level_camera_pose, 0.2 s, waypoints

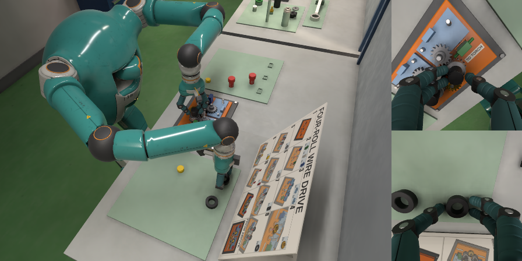R 44 769 453, 1 100 0, 31 -1 95, 41, tips 0 -30 145, 12 29 147, -12 29 146. L -49 712 710, -1 100 1, -96 0 -28, 27, tips 0 23 146, 12 -22 147, -12 -21 147. Base. Camera 786, -4 76 65, 100 6 0
R511692363501600500531499595041t500500500i500500500m500500500 L488678428499600501404500472027t500500500i500500500m500500500 B500500500

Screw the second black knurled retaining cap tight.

R511692363501600500531500595041 L488678427499600500428500430027m500501500
